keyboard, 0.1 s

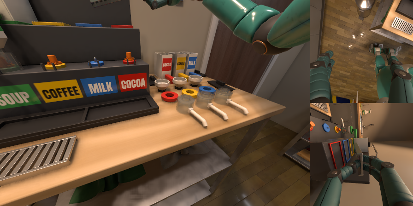R -43 -136 452, -93 12 -34, -11 -99 -5, 0, tips 0 -9 145, 12 7 145, -12 7 146. L -372 -104 -165, 0 100 0, 79 0 61, 126, tips 0 75 145, 12 -74 147, -12 -74 147. Base. Head -38 31. Camera 178, 0 52 85, 100 0 0

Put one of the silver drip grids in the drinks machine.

R> f1
